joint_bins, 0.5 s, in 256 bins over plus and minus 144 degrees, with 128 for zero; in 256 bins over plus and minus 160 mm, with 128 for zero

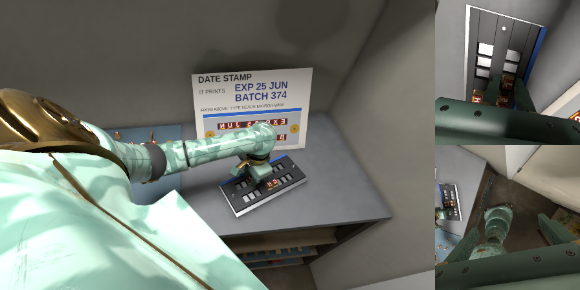R joints 145 40 -123 95 -90 112 -172, 428 -242 533, 2 0 -100, 0 -100 0, 110. L joints 24 27 -34 90 71 -114 -129, 419 241 42, -1 1 -100, 29 96 1, 27. Torso joints 457. Base. Head 46 51. Camera 85 55 669, 44 46 -77, 72 -70 0

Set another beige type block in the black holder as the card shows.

128 128 128 128 128 128 128 255 127 131 130 134 133 122 134 63 128 128 128 128 128 128
